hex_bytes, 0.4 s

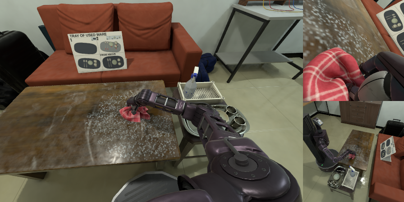R -116 557 418, -4 100 3, -77 -5 64, 0, tips 18 43 100, 17 55 106, 3 45 104, -10 44 102, -24 46 92. Base. Head -24 49. Camera 573, 0 75 66, 100 0 0

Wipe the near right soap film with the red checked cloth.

B78B7D81474E8077E4FFF800800800800800800800800800800800800800800800800800800800800
